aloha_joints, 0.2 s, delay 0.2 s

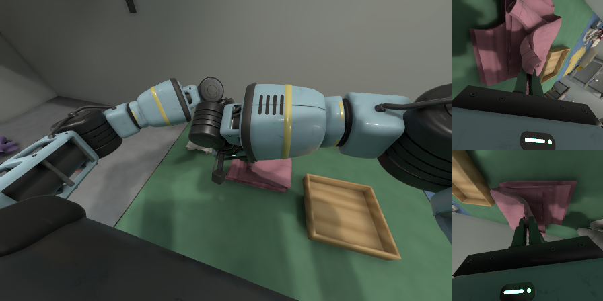R joints 131 -7 -103 87 77 -102 85, 499 38 123, 40 -39 -83, -4 90 -44, 6. L joints 106 31 -73 83 108 -68 -139, 573 49 116, -7 -67 -74, -3 -74 68, 6. Torso joints 344. Base. Head 17 49. Camera 210 23 482, 63 19 -75, 29 -96 0
[1.842, 0.547, -1.279, 1.448, 1.885, -1.188, -2.425, 0.06, 2.283, -0.127, -1.799, 1.520, 1.351, -1.774, 1.479, 0.06, 0.344, 0.000, 0.000, 0.000, 0.299, 0.849]

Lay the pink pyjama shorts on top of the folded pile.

[1.772, 0.588, -1.270, 1.443, 1.901, -1.155, -2.513, 0.04, 2.241, -0.212, -1.859, 1.420, 1.339, -1.749, 1.474, 0.06, 0.345, 0.000, 0.000, 0.000, 0.297, 0.849]
